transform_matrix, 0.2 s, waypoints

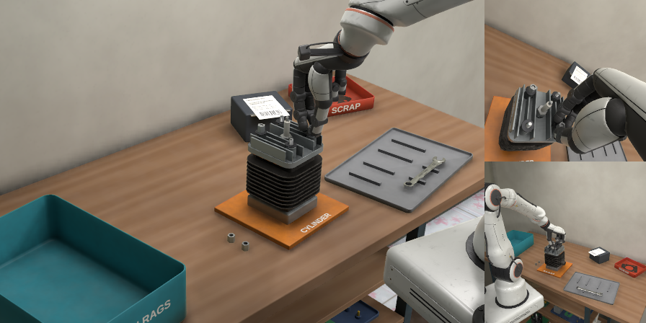R 478 142 207, 1 0 -100, 99 -13 1, 6, tips 21 52 177, 34 79 178, 9 78 179, -14 57 94, -30 55 85. Base. Camera -661 964 904, 75 -44 -49, -49 -87 2
matrix: 0.128 0.992 0.006 0.478 0.992 -0.128 0.003 0.142 0.004 0.006 -1.000 0.207; gripper: 0.006; thumb: 0.021 0.052 0.177; index: 0.034 0.079 0.178; middle: 0.009 0.078 0.179; ring: -0.014 0.057 0.094; little: -0.030 0.055 0.085
base: 0.000 0.000 0.000

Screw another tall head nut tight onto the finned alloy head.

matrix: 0.130 0.991 0.011 0.478 0.991 -0.130 0.005 0.142 0.007 0.010 -1.000 0.206; gripper: 0.004; thumb: 0.022 0.051 0.177; index: 0.034 0.073 0.178; middle: 0.009 0.078 0.178; little: -0.030 0.056 0.085
